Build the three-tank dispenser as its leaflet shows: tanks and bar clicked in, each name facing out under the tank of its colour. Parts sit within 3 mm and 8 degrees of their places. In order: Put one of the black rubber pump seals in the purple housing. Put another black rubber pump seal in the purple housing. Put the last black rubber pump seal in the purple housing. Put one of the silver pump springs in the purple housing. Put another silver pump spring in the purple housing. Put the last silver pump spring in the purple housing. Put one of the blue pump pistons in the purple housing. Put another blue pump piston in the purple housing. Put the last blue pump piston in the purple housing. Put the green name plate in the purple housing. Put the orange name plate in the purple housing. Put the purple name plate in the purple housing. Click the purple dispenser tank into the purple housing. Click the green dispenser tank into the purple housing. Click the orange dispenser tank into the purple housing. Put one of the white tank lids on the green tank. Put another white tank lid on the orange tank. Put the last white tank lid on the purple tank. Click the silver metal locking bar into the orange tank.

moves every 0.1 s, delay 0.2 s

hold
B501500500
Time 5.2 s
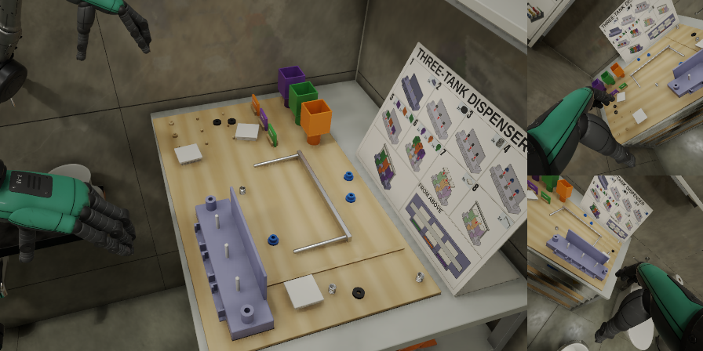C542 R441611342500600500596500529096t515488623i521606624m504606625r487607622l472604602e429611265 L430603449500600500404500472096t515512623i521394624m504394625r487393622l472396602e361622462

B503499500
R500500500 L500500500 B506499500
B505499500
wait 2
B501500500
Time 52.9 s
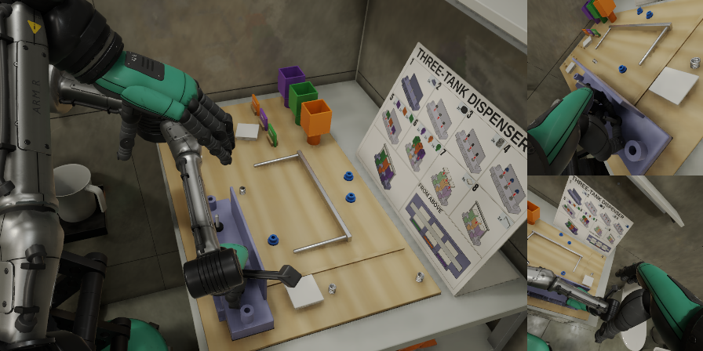C542 R472586358500600500599500514096t515488623i521606624m504606625r487607622l472604602e456582281 L488675365499600499495499400007t518469606i519438608m507456565r490459557l478459552e455612416

Lt500499500i500504498r500499500
Li500501499
Lt500501500i500499500r500501500
Lt500501500r500501500
Lt500503500i500498500
Lt500503500i500497500
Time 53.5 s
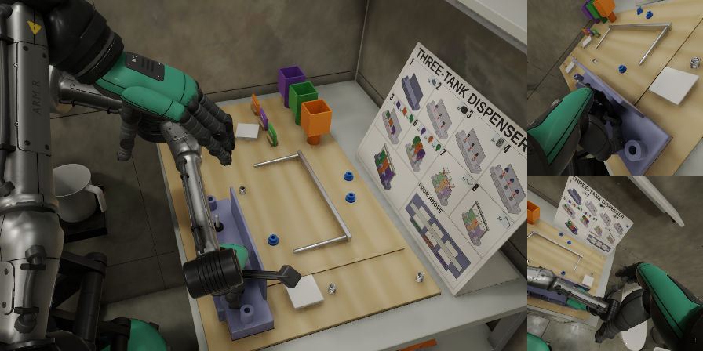C542 R472586358500600500599500514096t515488623i521606624m504606625r487607622l472604602e456582281 L488675365499600499495498400008t518470607i518437608m507456565r490459558l478459552e455612416

Lt500504500i500496500
Lt500502500
L500499500i500497501
L500494501
L499488500e501489501
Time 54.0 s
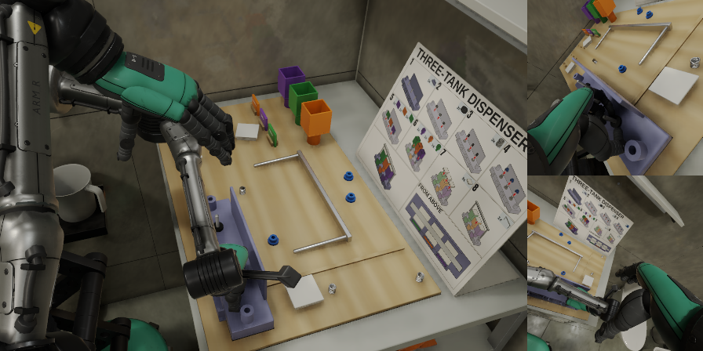C542 R472586358500600500599500514096t515488623i521606624m504606625r487607622l472604602e456582281 L488675365499600499495499400014t518474607i519434607m507456565r490459558l478459552e455612416

L498480498i499500500m500500503r500500502l500500502e501481499
L497475495t499499500m500500506l500501504e500476496
L495477492m500500506r500501506l500501503e499479493
L494484491m500500506e498485492
L496492493r500500504l500500502
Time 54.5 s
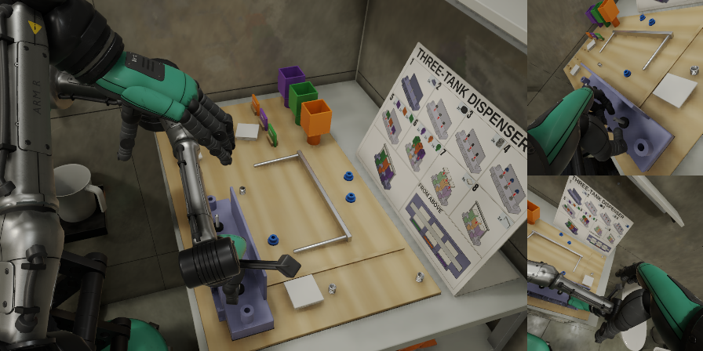C542 R472586358500600500599500514096t515488623i521606624m504606625r487607622l472604602e456582281 L487666364499600499495499400014t518474607i518432608m507456569r490459559l478460555e455606415

Lr500500502
Lr500500502
Lm499500501r500500502l500500502
hold
Lt500501501i499499502
Lt501507508i498492510
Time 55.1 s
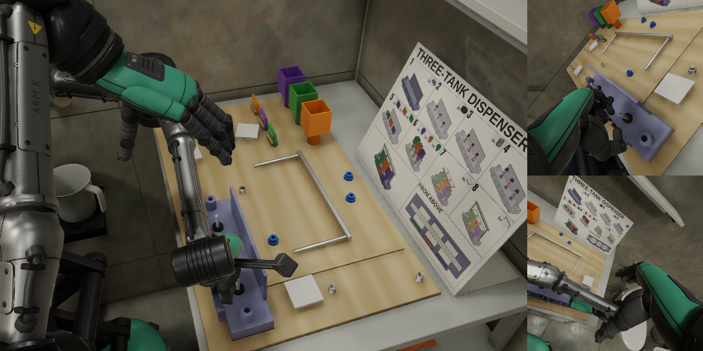C542 R472586358500600500599500514096t515488623i521606624m504606625r487607622l472604602e456582281 L486664361499600499495499400013t517473607i517432608m506456574r490460566l478460558e455602413

Lt500520517i497478517l501500500
Lt499531516i498470513
Lt500531508i500475505l501501501
Lt499519500i501485499
Lt498509498i501493498
Lt498504499
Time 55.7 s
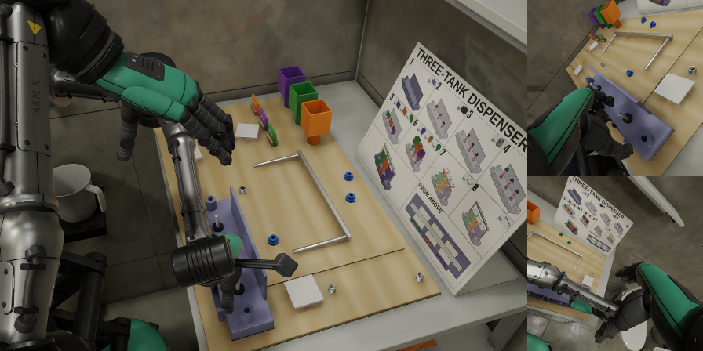C542 R472586358500600500599500514096t515488623i521606624m504606625r487607622l472604602e456582281 L486664361499600499495498400059t517503625i514401625m506456574r490460566l479460559e455602413

hold
Lt500498501i500501501
R492497499e496495497 L500492500t500488501i500513502
R480492498e488484493 L500481501i500519502e499483501
R466485496e479473490 L500470506t500489501i500515501e498471506
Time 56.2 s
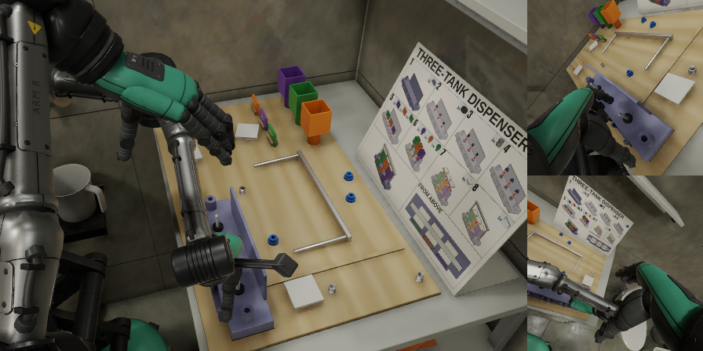C542 R472586358500600500599500514096t515488623i521606624m504606625r487607622l472604602e456582281 L486664361499600499495499400072t515512623i515394623m506456574r490460566l479461560e455602413

R454479494e471466488 L499462514t500490500i500510500e497465513
R448477493e466464488 L499463525t500487500i500511500e499467523
R447477494e462465489 L501468535i500511500e498472533
R448479495e461469491 L503478543t500489500i500511500e497476539
R448481494e468476496 L503487548501501500500t500490500i500512500e493473540
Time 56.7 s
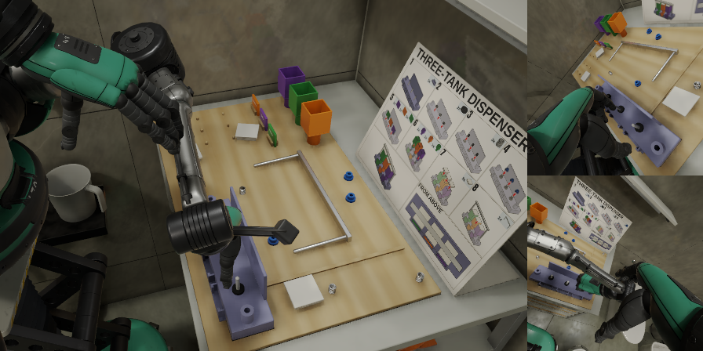C542 R455580356501600500599499513096t515488623i521606624m504606625r487607622l472604602e445569277 L486650366499600498495498400042t515494625i515417626m506456574r490460566l479461560e454589418

R458491495 L503493550t500490500i500506500e487466537
R473506497 L502496551t500491500i500506500e483465534
R488512499 L502498551501499501500t500500499i500504499e485477535
R497508499 L503500551t500497499i500509498m500500498r500500498l500500498e488491539
L504501551t500497500i500501500m501500500r499500500l500501500e490501542
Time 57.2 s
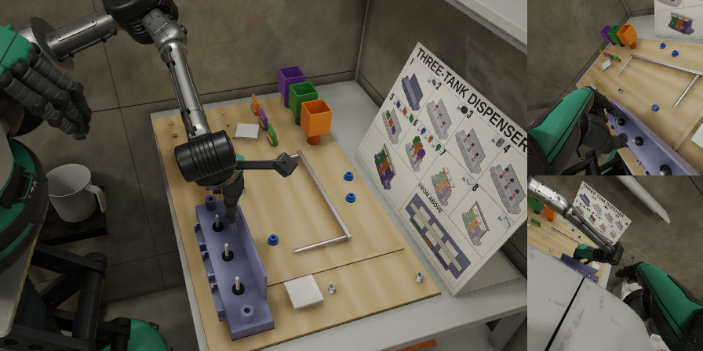C542 R433574353501600500599499514096t515488623i521606624m504606625r487607622l472604602e432559274 L487643390500600499494499400020t515478625i515430626m506456574r490460566l479461560e450574437

L503504550t500497501l500500501
L502508547t500497501m500500501r500500501l500500501
L501512543t500498499i500503499
L502517537501500500500t499498500i499500500
L502523531
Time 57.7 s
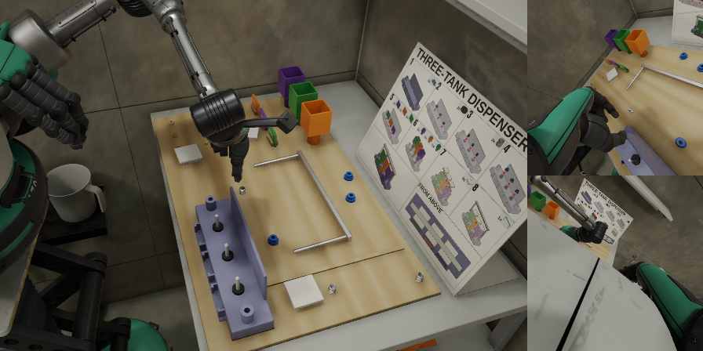C542 R433576353500600500599500514096t515488623i521606624m504606625r487607622l472604602e432559273 L488645415499600499495499400015t515475625i516433626m507456574r490460566l479461560e444573457

L501528524
L501530518e500511508
L501531513e503510502
L501531508
L500528504
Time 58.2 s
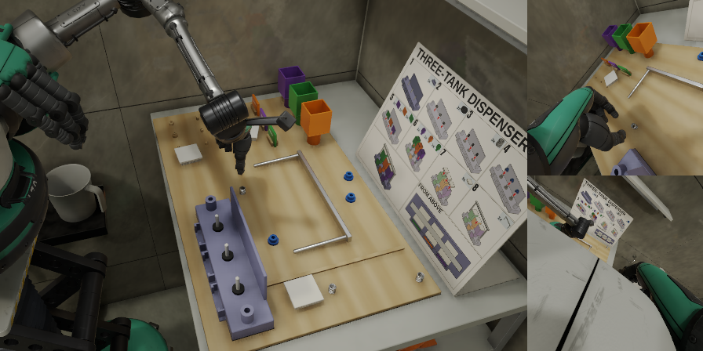C542 R433576353500600500599500514096t515488623i521606624m504606625r487607622l472604602e432559273 L489657429499600499495499400013t515473625i515433626m506456574r490460566l479461560e441578467

L500524501500500499500
L500516500
hold
L499501500
hold
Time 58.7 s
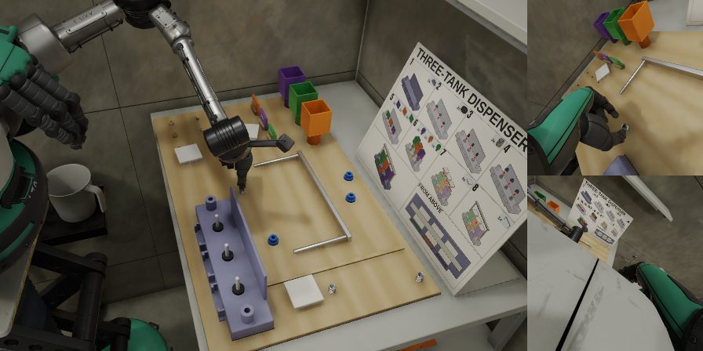C542 R433576353500600500599500514096t515488623i521606624m504606625r487607622l472604602e432560273 L489670432499600500495500400013t515473625i515433626m506456574r490460566l479461560e443584467

hold
L499504500
L498508499
L498511499
L499510500
